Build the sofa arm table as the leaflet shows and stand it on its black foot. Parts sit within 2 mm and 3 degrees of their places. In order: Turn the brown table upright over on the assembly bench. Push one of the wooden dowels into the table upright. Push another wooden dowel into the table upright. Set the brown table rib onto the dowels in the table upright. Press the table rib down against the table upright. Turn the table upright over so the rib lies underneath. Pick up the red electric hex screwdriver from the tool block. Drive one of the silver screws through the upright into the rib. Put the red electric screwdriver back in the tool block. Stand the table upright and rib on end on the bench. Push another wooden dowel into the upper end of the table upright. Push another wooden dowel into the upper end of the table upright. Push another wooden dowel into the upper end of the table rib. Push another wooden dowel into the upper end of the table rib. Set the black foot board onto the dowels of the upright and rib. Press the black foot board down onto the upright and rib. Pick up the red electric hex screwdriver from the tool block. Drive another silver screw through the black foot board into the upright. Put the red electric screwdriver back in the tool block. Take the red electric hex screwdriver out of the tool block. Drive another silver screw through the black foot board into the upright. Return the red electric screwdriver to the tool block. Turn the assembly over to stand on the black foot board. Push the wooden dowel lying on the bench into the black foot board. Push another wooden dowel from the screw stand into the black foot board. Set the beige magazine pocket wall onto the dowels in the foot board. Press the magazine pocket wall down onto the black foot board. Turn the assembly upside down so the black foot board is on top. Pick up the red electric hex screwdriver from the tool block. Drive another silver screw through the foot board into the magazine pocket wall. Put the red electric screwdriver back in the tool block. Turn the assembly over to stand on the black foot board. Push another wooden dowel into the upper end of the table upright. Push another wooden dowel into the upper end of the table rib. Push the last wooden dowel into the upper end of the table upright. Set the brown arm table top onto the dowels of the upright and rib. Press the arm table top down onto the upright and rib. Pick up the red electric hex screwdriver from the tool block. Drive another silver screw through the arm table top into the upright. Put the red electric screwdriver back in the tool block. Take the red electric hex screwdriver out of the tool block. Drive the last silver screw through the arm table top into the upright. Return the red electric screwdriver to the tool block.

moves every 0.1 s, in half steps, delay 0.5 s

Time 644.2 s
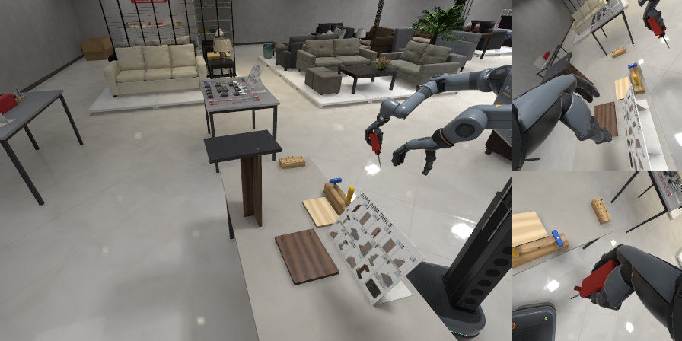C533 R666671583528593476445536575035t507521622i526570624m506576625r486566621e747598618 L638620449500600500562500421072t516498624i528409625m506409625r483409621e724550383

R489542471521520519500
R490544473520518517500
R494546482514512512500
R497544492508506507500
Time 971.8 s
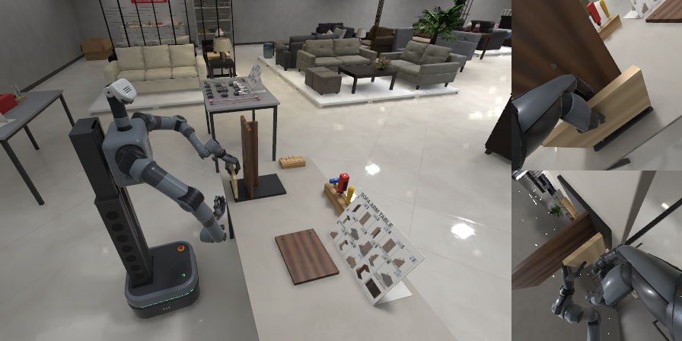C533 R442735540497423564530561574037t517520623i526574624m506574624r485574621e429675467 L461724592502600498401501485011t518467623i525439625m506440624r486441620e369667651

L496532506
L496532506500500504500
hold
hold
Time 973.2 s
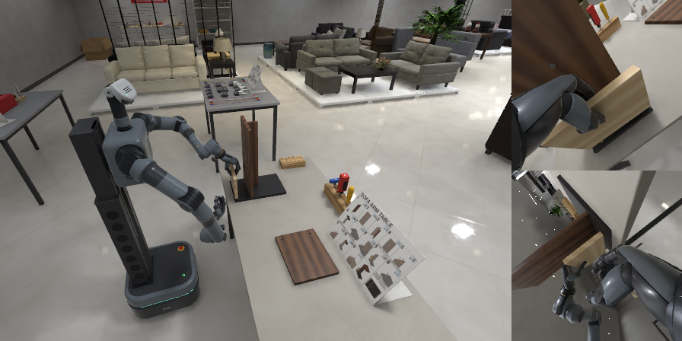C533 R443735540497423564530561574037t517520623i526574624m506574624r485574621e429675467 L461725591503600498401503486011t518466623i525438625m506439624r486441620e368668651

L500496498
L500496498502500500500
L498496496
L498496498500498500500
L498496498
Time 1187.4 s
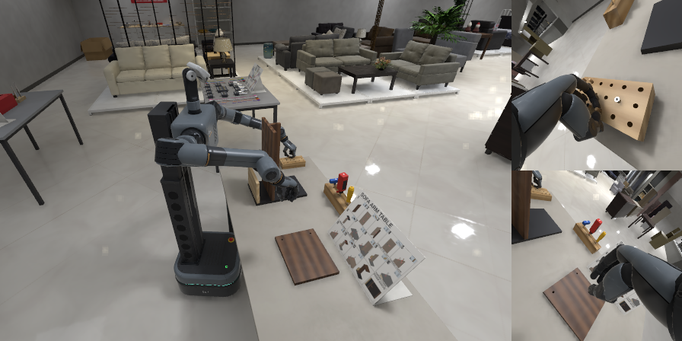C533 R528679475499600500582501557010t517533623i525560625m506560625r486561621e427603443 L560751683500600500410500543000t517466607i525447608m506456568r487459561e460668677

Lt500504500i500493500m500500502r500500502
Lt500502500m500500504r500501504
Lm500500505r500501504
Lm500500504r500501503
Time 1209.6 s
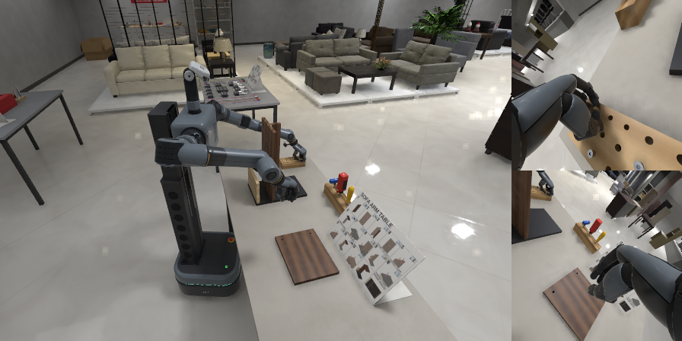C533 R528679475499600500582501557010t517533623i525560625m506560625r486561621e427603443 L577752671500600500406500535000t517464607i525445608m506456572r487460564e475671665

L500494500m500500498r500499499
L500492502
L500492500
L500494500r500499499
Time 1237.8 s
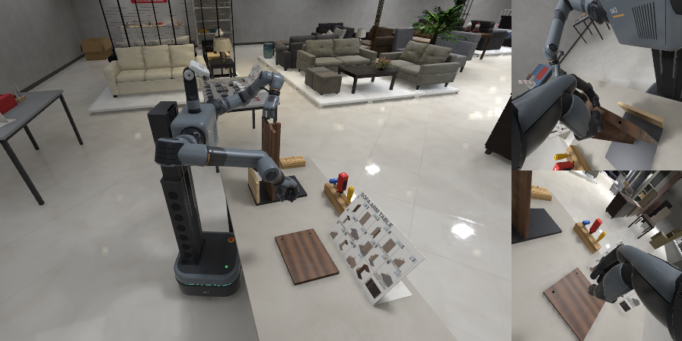C533 R528679475499600500582501557010t517533623i525560625m506560625r486561621e427603443 L514640600500600500530500595000t518464608i525446608m506456568r487459560e474636679

L500498500t500501500i500499500
hold
Lt500502501i500498500
L500488500t500502500i500498500
L500478502t500504500i500496500
L504478509494500501500t500505499i500494500m500500503r500501503
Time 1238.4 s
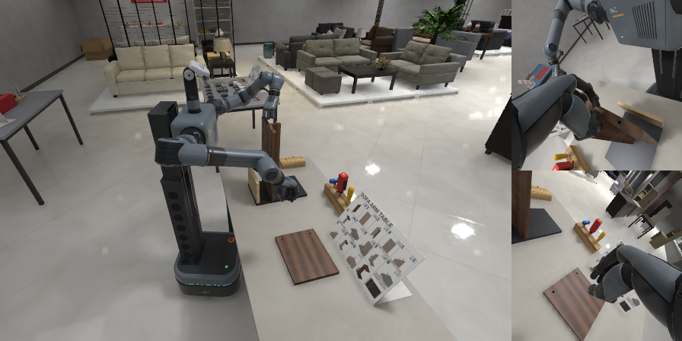C533 R528679475499600500582501557010t517533623i525560625m506560625r486561621e427603443 L514640600499600501530500595000t517465607i525446608m506456568r487459560e474636679

L511484517487500503500t500503500m500500505r500501504
L512498519487500505500i500496500m500500505r500501505
L509508516489500504500m500500504
L504514509r500500502
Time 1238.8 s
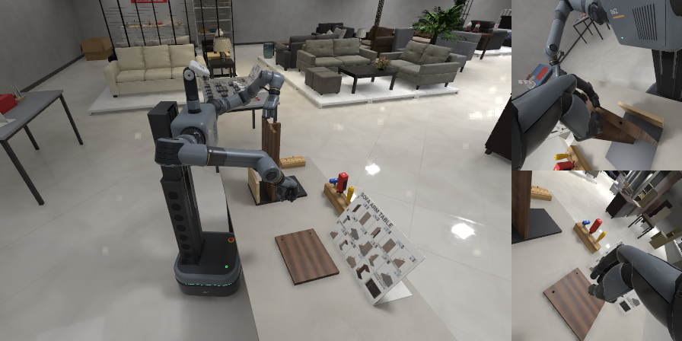C533 R528679475499600500582501557010t517533623i525560625m506560625r486561621e427603443 L514638600500600500530500595001t517467608i525443608m506456568r487459560e475635678

L500516502r500500501
L500518500i500500501m500500501r500500501
L500520500
L502524502i500498504
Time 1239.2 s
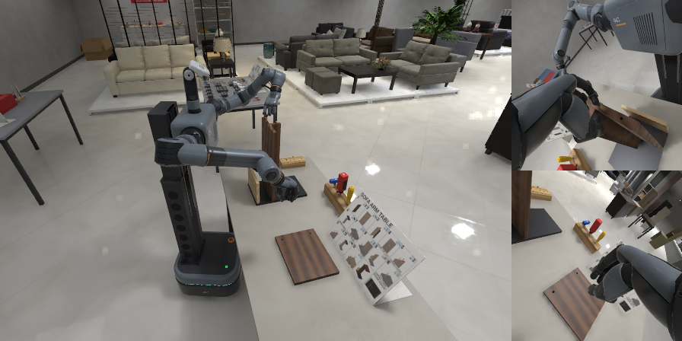C533 R528679475499600500582501557010t517533623i525560625m506560625r486561621e427603443 L516636603497600492530508595007t517470608i525438608m506456573r487460565e473637679

L502528502
L502528502i500497505
L501530504i500496506
L503530505i500495507
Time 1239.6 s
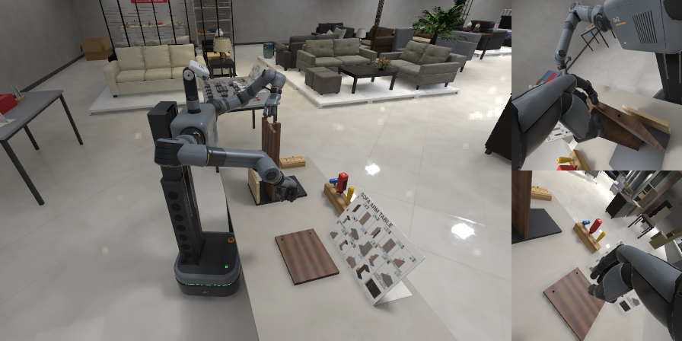C533 R528679475499600500582501557010t517533623i525560625m506560625r486561621e427603443 L516638603497599490530510595007t517471608i525438606m506456575r487460566e472638680

L503530505i500494508
L503532507i500493508
L503534507i500492509
L503534505i500491509
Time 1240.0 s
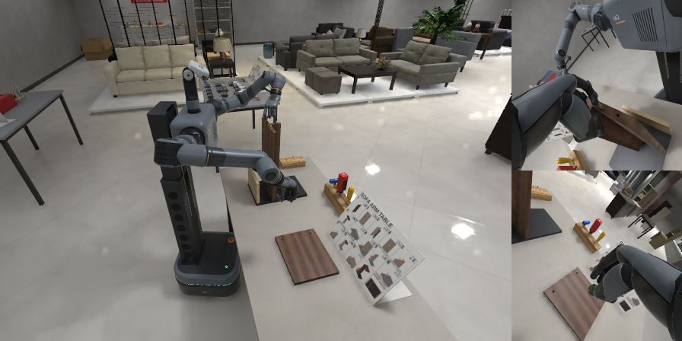C533 R528679475499600500582501557010t517533623i525560625m506560625r486561621e427603443 L515640603497599490530511595006t517470608i525440605m506456575r487460567e471639681

L503534505i500490510e488504508
L503536507
L503538505i501489511
L505502503500500500500i501489511
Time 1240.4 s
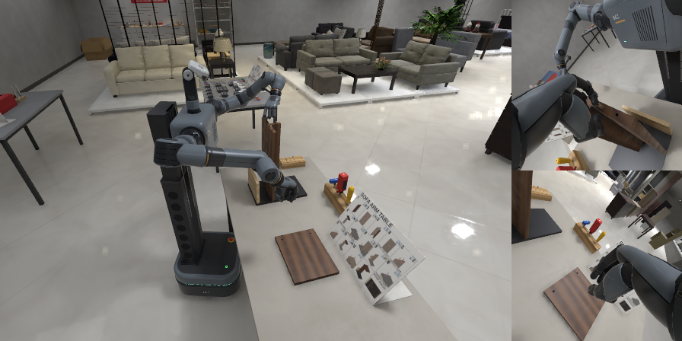C533 R528679475499600500582501557010t517533623i525560625m506560625r486561621e427603443 L515641603497599489530511595006t517470608i525440605m506456575r487460567e471640681

Li501488511
hold
Li501491504
hold
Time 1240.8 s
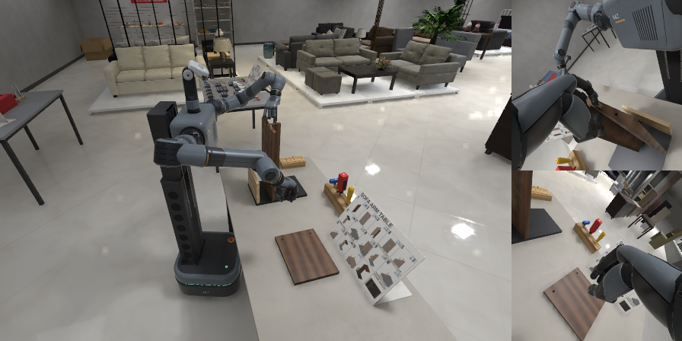C533 R528679475499600500582501557010t517533623i525560625m506560625r486561621e427603443 L515641603497599489529511595006t517470608i525440606m506456575r487460567e470639681

R500502498 L501512496i500492503
L502508498
Li500492503
L501506496i500493502
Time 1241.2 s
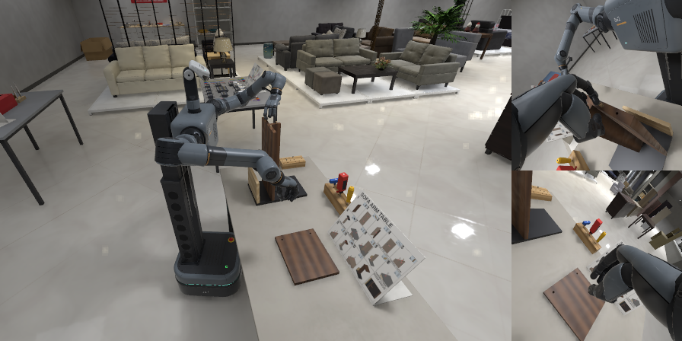C533 R528679476499600500582501557010t517533623i525560625m506560625r486561621e427603443 L516640604497599488529512595008t517470608i525436612m506456575r487460567e471639681

L500504498i500495502
R502502498 L500502500i500496501
Li500498500
L500496500i500501499
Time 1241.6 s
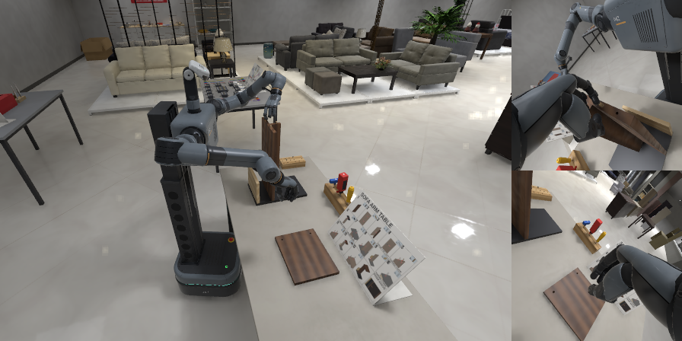C533 R528679475499600500582501557010t517533623i525560625m506560625r486561621e427602443 L516640604497599488529512595009t517470608i526435611m506456575r487460567e471639681

L500486500i499506497
L498474500
L498466500
L500460498i500502499
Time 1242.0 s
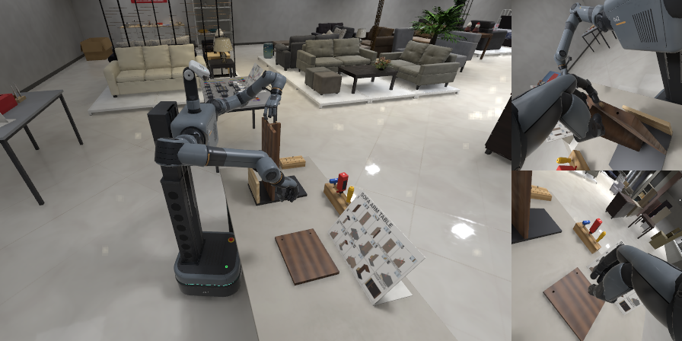C533 R528679475499600500583501556010t517533623i525560625m506560625r486561621e427603443 L516640604497599489530511595011t517471608i526430612m506456575r487460567e471639681

R500500500 L500458500
L500472500
L500490500
hold
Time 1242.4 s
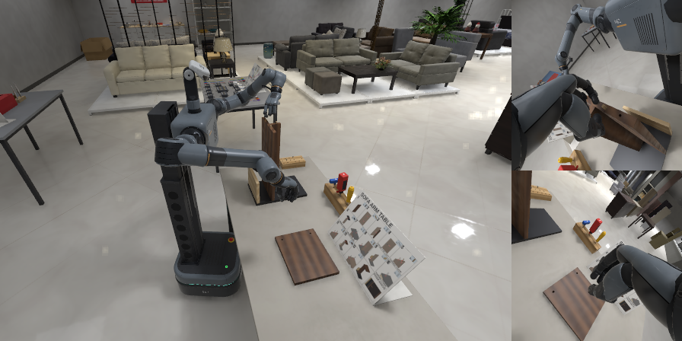C533 R528679475499600500583501556010t517533623i525560625m506560625r486561621e427603443 L516636604497599489529511595008t517471608i526436610m506456575r487460567e472638680

hold
E495502
E476507
E445516
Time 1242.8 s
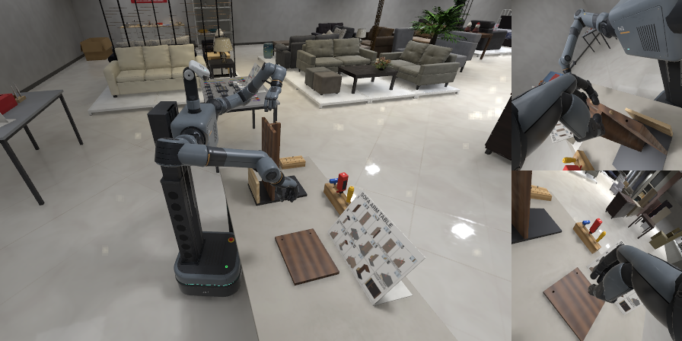C533 R528679475499600500582501557010t517533623i525560625m506560625r486561621e427603443 L516629603497599489529511595007t517470608i525437609m506456575r487460567e475635679

E411526
E385534
E371538
E374537
L500500500 E390532
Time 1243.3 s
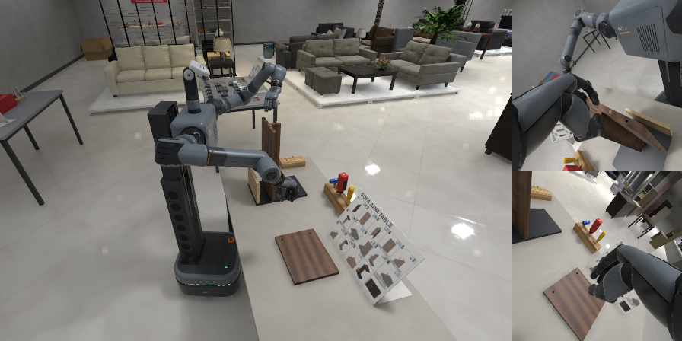C533 R528679475499600500582501557010t517533623i525560625m506560625r486561621e427603443 L516629604497599489529511595007t517470608i525437609m506456575r487460567e475635679

E421523
hold
hold
hold
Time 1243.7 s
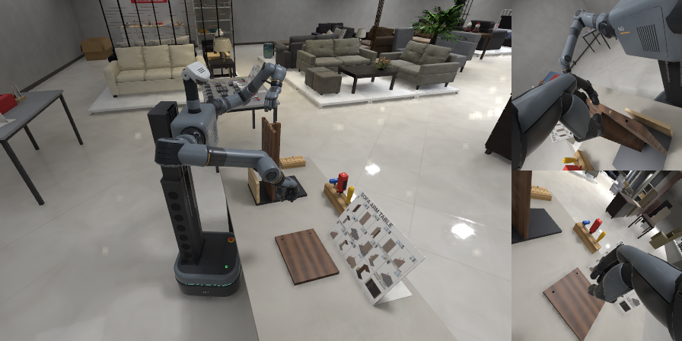C533 R528679475499600500582501557010t517533623i525560625m506560625r486561621e427603443 L516629604497599489529511595007t517470608i525437609m506456575r487460567e475635679

hold
hold
hold
hold
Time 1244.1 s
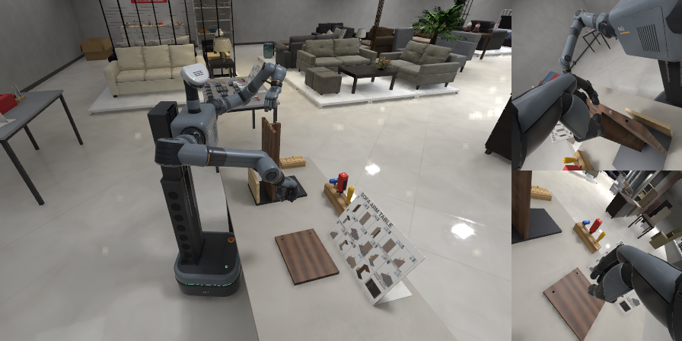C533 R528679475499600500582501557010t517533623i525560625m506560625r486561621e427603443 L516629604497599489529511595007t517470608i525437609m506456575r487460567e475635679

R522526498500504503500t500496500i500505500m500505500r500505500 L488462501
R546552497498510507500t500490500i501510500m500510500r499510500e534654456 L476424501
R561568493496512508500t500485500i501515500m500515500r499511500 L472406497e511454491
R567568498496512508500t500482500i502517500m500517500r499513500 L469402496e511446489
R567570501496512508500t500481500i502518500m500518500r499515500 L478430502e511462489
R567568504495512507500t500483500i502517500m500517500r499517500 L489472506e506486495
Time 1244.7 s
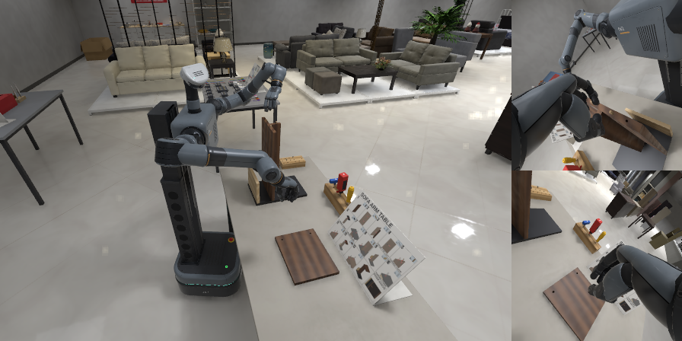C533 R528679475499600500582501557010t517533623i525560625m506560625r486561621e427603443 L516629604497599489529511595007t517470608i525437609m506456575r487460567e475635679

R565568505495512507500t500488500r499515500
R567570501495512507500 L501502502
R567572498495512507500
R566570497495512507500
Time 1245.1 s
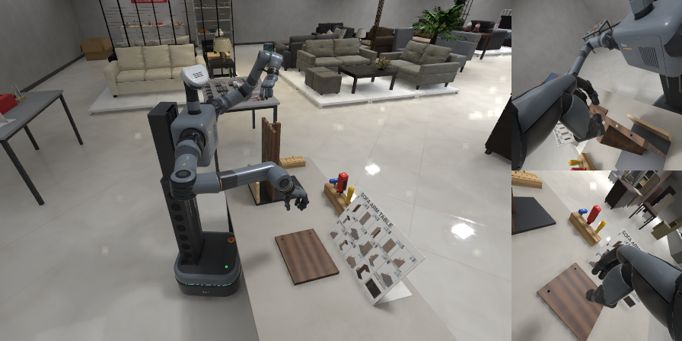C533 R540692474493600498586507550038t517520624i526574625m506575625r485572621e438635437 L510610603497599489530511595007t517470608i525437609m506456575r487460567e477625677

R564570498495512507500
R564568501494512505500
R567568501494512505500
R566568499495512507500
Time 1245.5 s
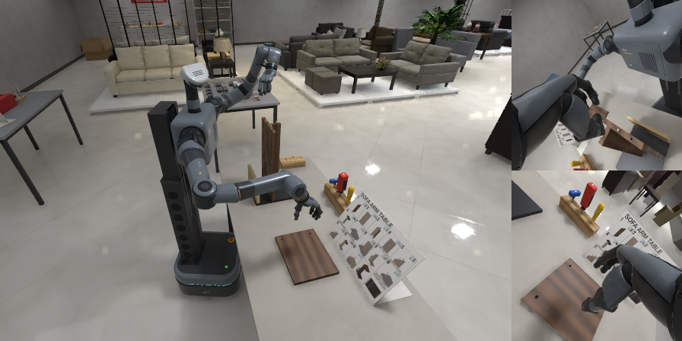C533 R555707475487599496590514542072t517503624i528591625m506591625r484591621e453649444 L508606604497599489529511595007t517470608i525437609m506456575r487460567e478624676

R544548498495508504500
R519518498
R503500498
hold
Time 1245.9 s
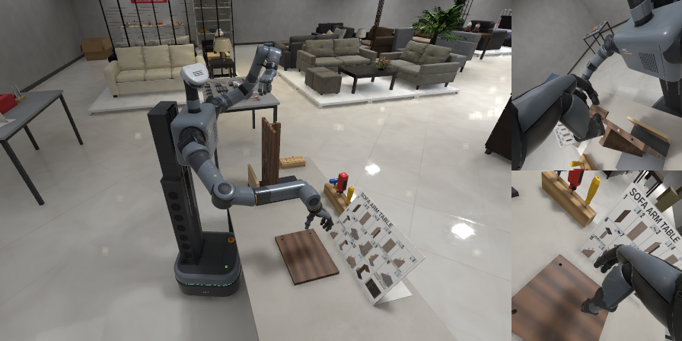C533 R571724474480598495592521532073t517502624i528591625m506591625r483592621e473660460 L509606604497599489529511595007t517470608i525437609m506456575r487460567e478624676

hold
hold
hold
L503502500
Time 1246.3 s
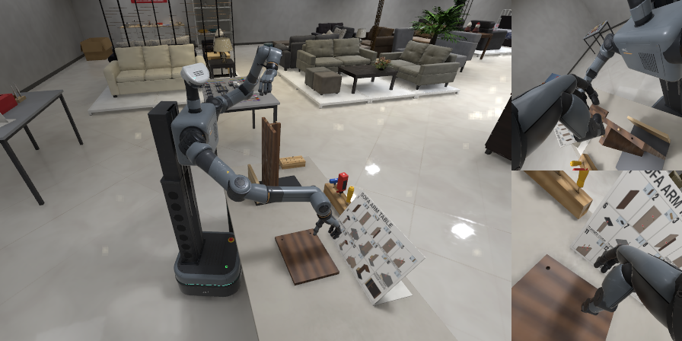C533 R579732474476597494593525527073t517502624i528591625m506591625r483592621e480661469 L509606604497599489529511595007t517470608i525437609m506456575r487460567e478624676

hold
hold
hold
hold
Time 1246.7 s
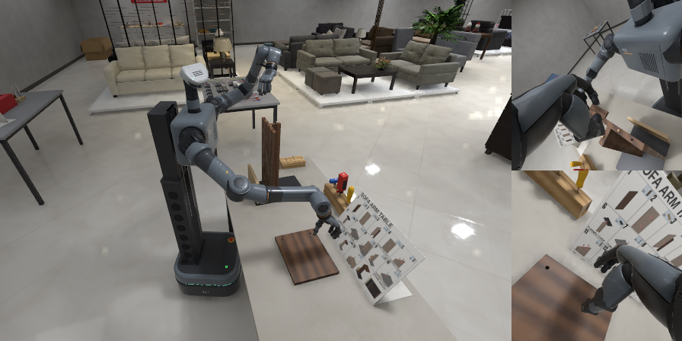C533 R578732474477597493593524527073t517502624i528591625m506591625r483592621e480661468 L509606604497599489530511595007t517470608i525437609m506456575r487460567e478624676

R500502500 L500502500
R500512500e503512500 L500512500e500512500
R500528500e503528500 L498528501e500528500
R500544500e501540502 L500542500e498540501
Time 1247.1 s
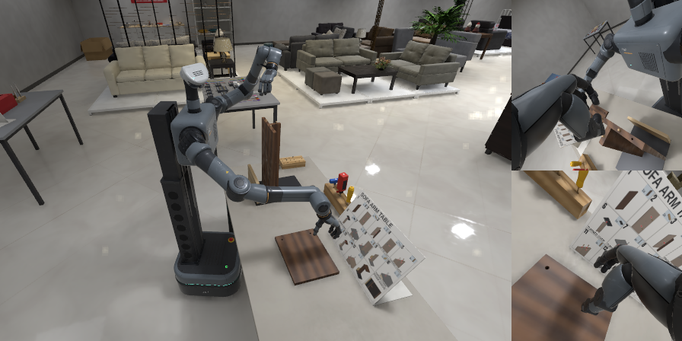C533 R578732474477597493593524527073t517502624i528591625m506591625r483592621e480661468 L509606604497599489530511595007t517470608i525437609m506456575r487460567e478624676

R501548502e502542503 L502548499e498544501
R501544502e501540502 L500544500e498542501
R500540500e501540502 L498540501e500540500
R499538498e500538500 L498536501e500538500
R499530498e499536496 L500530500e503532498
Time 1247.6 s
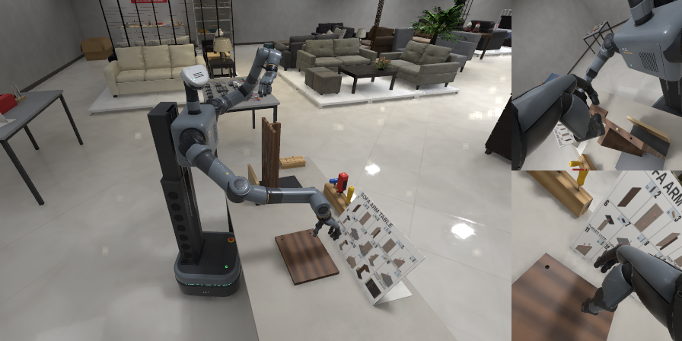C533 R578735474477597493593524527073t517502624i528591625m506591625r483592621e480664468 L509610604497599489530511595007t517470608i525437609m506456575r487460567e478627676

R500514500e498526494 L500516500e505522496
Re499510496
hold
hold
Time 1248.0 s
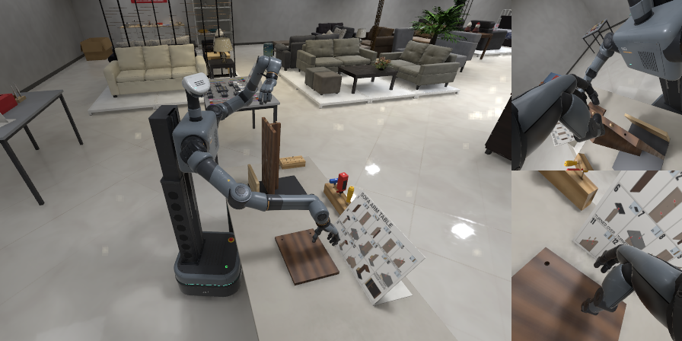C533 R578746474477597493593524527073t517502624i528591625m506591625r483592621e480675469 L509621604497599489529511595007t517470608i525437609m506456575r487460567e478639676

hold
R496516501
R493530501500502503500
R491536502
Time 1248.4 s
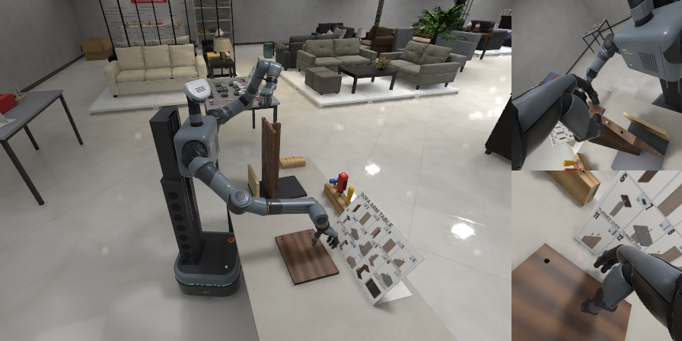C533 R579749474477597493593524527073t517502624i528591625m506591625r483592621e480678468 L509624604497599489529511595007t517470608i525437609m506456575r487460567e479641676

R491532502500502500500
R486520501
R483508498
R479500493
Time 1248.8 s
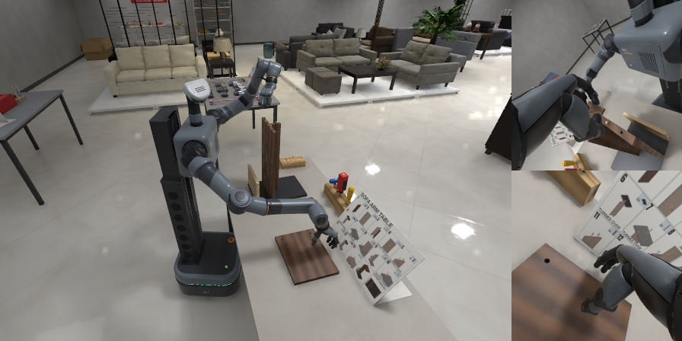C533 R578751474477597493593524527073t517502624i528591625m506591625r483592621e480679469 L509624604497599489529511595007t517470608i525437609m506456575r487460567e478641676

R475500491
R462500487i500498500r500499500
R448500485m500498500
R441500483m500497500r500498500
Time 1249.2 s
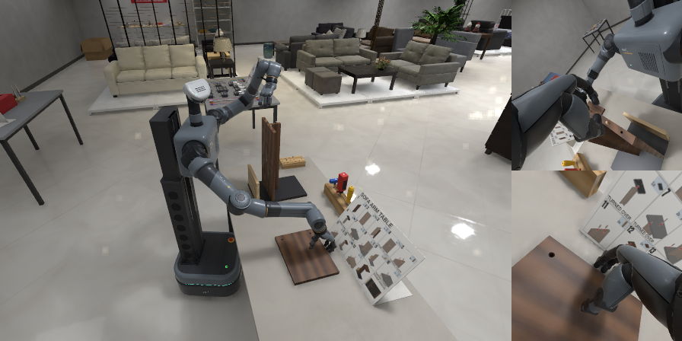C533 R576757475476597494593525526073t517502624i528591625m506591625r483592621e479681469 L509624604497599489529511595007t517470608i525437609m506456575r487460567e478641676

R442500482i500497501
R442500482i500497501m500496500e449486458 L499500498
R444500483i500497500r500498500 L500500500
R442500485i500496500m500496499
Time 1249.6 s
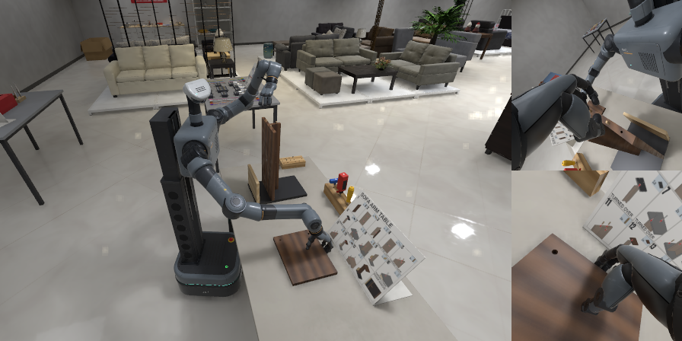C533 R569757473476597494594524526075t517502624i528593624m506594625r483593621e470682460 L509624604497599489529511595007t517470608i525437609m506456575r487460567e478641676

R441500483r500498500
R441498483r500498500
R444498483
R444498483
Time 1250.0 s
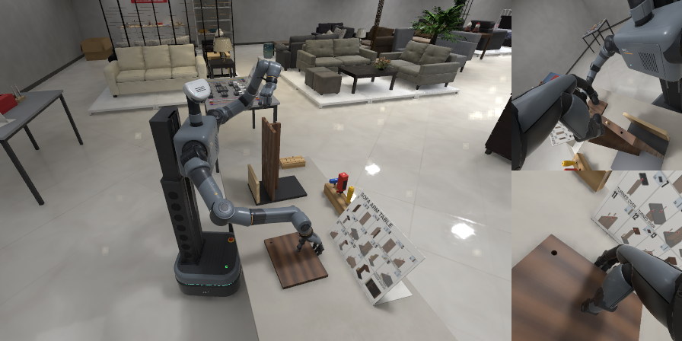C533 R557757469477597494594524526074t517502624i528592625m506593625r483592621e459680451 L509624604497599489529511595007t517470608i525437609m506456575r487460567e479641676

R444500483
R444500483i500499500
R444500483m500498501
R441500483
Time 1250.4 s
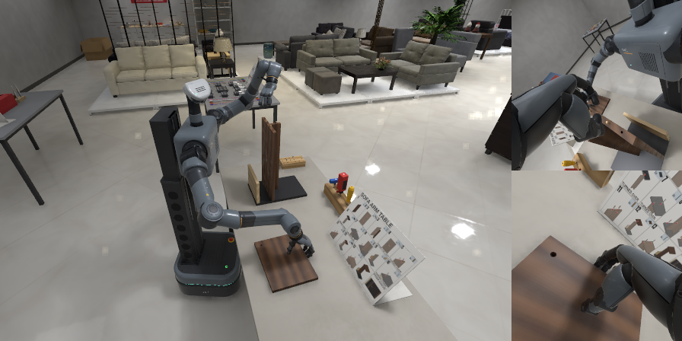C533 R545756466476597494594524526073t517502624i528590625m506591624r483591621e448677445 L509624604497599489530511595007t517470608i525437609m506456575r487460567e479641676

R442500482498500501500
R442500482
R442500485
R441500483r500498501
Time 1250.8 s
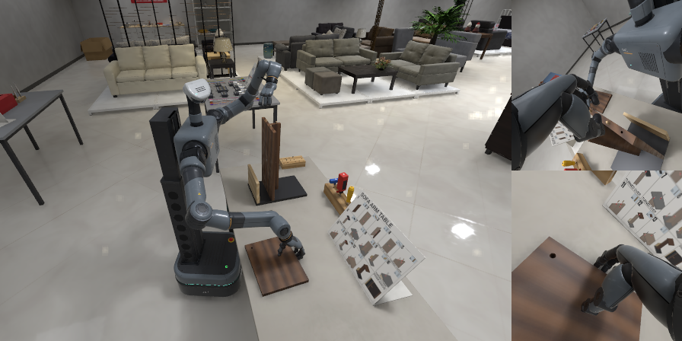C533 R533756463476597494593524526072t517502624i528590625m506591624r483592621e439671440 L509624604497599489529511595007t517470608i525437609m506456575r487460567e479641676

R444500483
R449500487i500499501
R456500489
R467502490500500500500
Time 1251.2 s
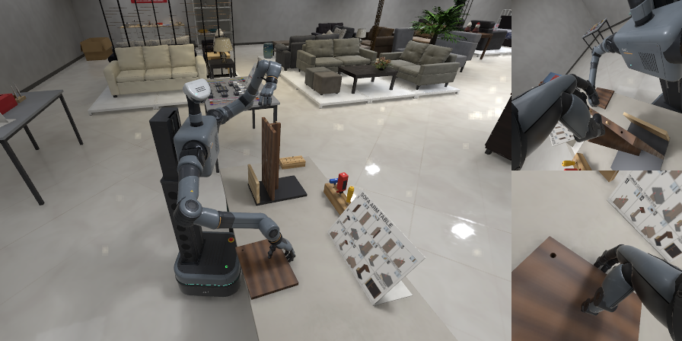C533 R521756459476597493593524526073t517502624i528591625m506592625r483592621e430663437 L509624604497599489529511595007t517470608i525437609m506456575r487460567e479641676

R478502492i500500499r500497500
R496500498i500500499m500497499
R511498501
R512498503i500501500m500499500r500499499
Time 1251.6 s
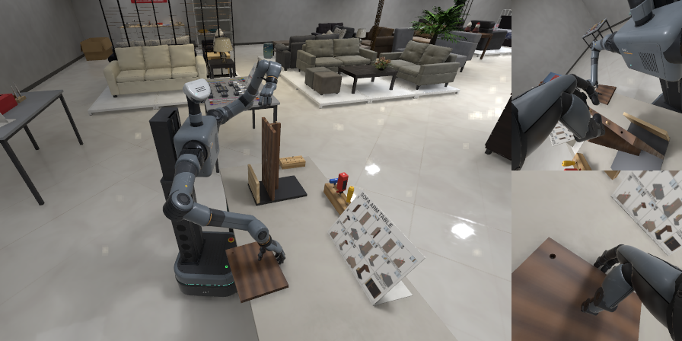C533 R511756457476597494593525526073t517502624i528591625m506592625r483592621e426656436 L509624604497599489529511595007t517470608i525437609m506456575r487460567e479641676

Rm500502500r500501499
Rr500502500
Rm500502500
R500498500
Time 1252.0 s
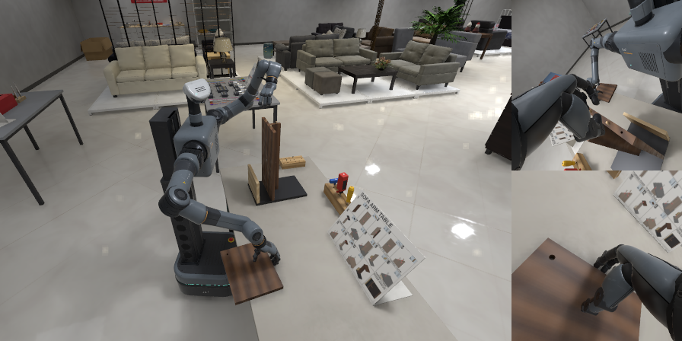C533 R506756456476597494593524526072t517502624i528590625m506590625r484591621e424651436 L509624604497599489530511595007t517470608i525437609m506456575r487460567e479641676

R503490500
R503478500
R503466500
R501460502
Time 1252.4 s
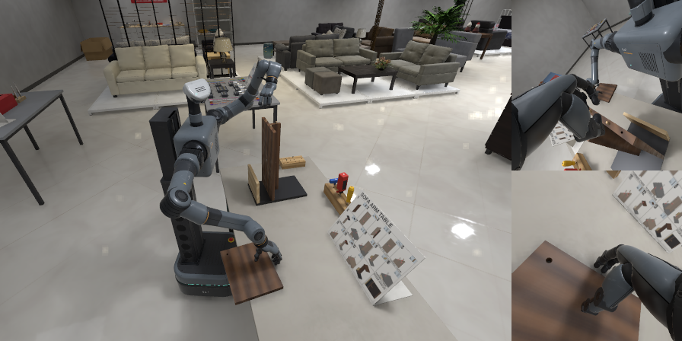C533 R508756456476597494593525526073t517502624i528591625m506591624r483591621e425653436 L509624604497599489530511595007t517470608i525437609m506456575r487460567e479641676

R500454500
R499450498
R498448501
R498452501
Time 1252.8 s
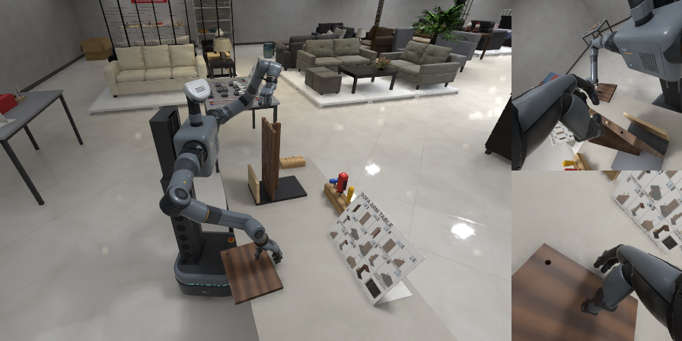C533 R508753456476597494593525526073t517502624i528591625m506591624r483591621e425651436 L509624604497599489529511595007t517470608i525437609m506456575r487460567e479641676

R500470500
R500490500
hold
hold
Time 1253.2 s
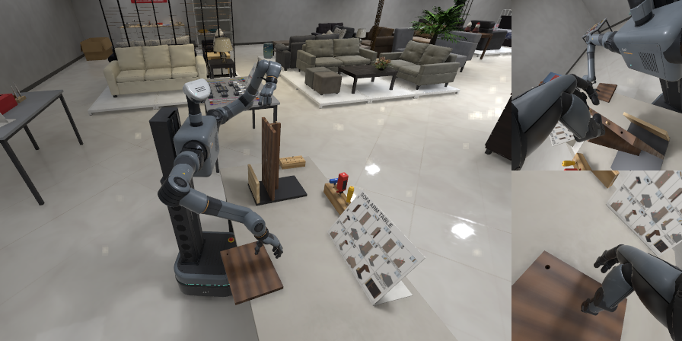C533 R508742456476597493593525526073t517502624i528591625m506591624r483591621e425639437 L509624604497599489529511595007t517470608i525437609m506456575r487460567e479641676

hold
hold
R499498498
hold
